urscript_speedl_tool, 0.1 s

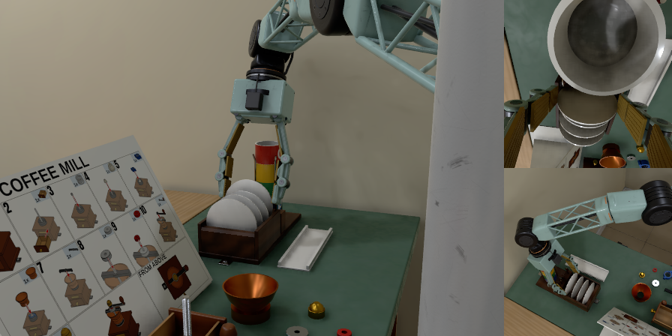R -7 347 1150, -14 92 -36, 93 0 -37, 107. Base. Camera 454, 0 25 97, 100 1 0

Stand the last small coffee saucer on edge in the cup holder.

speedl(in_tool([-0.007, 0.002, 0.033, -0.01, 0.54, -0.02]), a=5)
rq_move(114)
set_base([0.000, 0.000, 0.00])
